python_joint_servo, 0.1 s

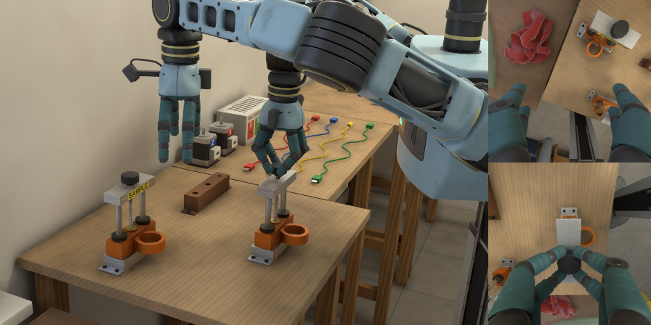R joints 124 28 -113 122 -67 71 108, 351 -57 1031, 0 0 -100, -91 41 0, 7, tips 19 -11 130, 19 12 130, -19 12 130, -19 -12 130. L joints 121 24 -110 77 -61 91 -42, 524 111 1131, 0 0 -100, 0 -100 0, 112, tips 19 66 131, 19 -66 131, -19 -66 131, -19 66 131. Torso joints 721. Base. Camera 404 1100 1477, 1 -93 -36, -100 -3 4
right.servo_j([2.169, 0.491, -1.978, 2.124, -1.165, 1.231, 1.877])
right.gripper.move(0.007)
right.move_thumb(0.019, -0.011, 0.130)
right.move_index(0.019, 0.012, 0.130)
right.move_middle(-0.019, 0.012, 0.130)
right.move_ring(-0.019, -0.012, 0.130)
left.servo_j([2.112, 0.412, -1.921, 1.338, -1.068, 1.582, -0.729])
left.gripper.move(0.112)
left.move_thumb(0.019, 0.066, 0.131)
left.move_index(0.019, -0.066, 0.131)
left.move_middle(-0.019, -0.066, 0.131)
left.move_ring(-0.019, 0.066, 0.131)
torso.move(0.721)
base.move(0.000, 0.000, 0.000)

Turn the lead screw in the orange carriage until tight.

right.servo_j([2.238, 0.462, -2.043, 2.116, -1.101, 1.177, 2.449])
right.gripper.move(0.000)
right.move_thumb(0.019, -0.006, 0.128)
right.move_index(0.019, 0.003, 0.126)
right.move_middle(-0.019, 0.002, 0.127)
right.move_ring(-0.019, -0.003, 0.126)
left.servo_j([2.112, 0.413, -1.921, 1.339, -1.068, 1.581, -0.729])
